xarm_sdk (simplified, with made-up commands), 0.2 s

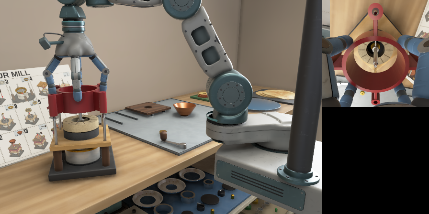R 470 405 231, 0 0 -100, 85 -53 0, 112, tips 0 -65 157, 66 0 157, 0 66 157, -65 0 157. Base. Camera -265 817 397, 68 -69 -26, -71 -70 0
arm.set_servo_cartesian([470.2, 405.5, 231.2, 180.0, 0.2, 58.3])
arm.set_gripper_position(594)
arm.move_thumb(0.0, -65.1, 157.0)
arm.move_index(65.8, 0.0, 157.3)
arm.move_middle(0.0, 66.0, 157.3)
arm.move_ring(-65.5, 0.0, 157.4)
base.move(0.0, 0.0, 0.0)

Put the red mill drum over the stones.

arm.set_servo_cartesian([470.3, 405.7, 227.0, 180.1, 0.1, 58.2])
arm.set_gripper_position(515)
arm.move_thumb(0.0, -48.1, 156.1)
arm.move_index(41.7, 0.0, 155.3)
arm.move_middle(0.0, 41.8, 155.2)
arm.move_ring(-41.5, 0.0, 155.3)
